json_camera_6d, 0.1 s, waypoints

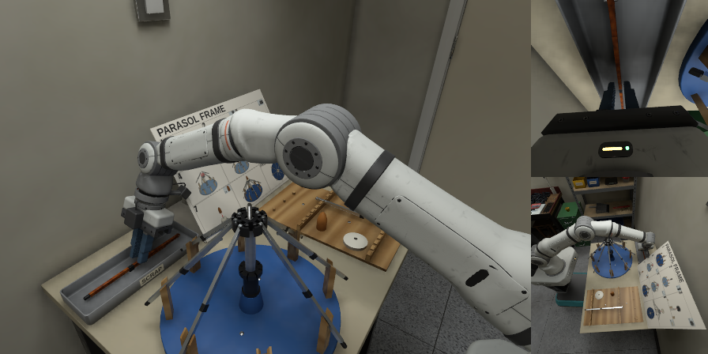R -280 172 730, -27 94 22, 81 35 -47, 16. Base. Camera 537, 1 -86 -50
{"arm": {"position": [-0.280, 0.172, 0.730], "rotation": [0.513, -0.054, 0.857, 0.814, 0.348, -0.465], "gripper": 0.016}, "base": [0.000, 0.000, 0.000]}

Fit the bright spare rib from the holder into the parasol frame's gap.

{"arm": {"position": [-0.280, 0.159, 0.723], "rotation": [0.515, -0.062, 0.855, 0.814, 0.347, -0.465], "gripper": 0.016}, "base": [0.000, 0.000, 0.000]}
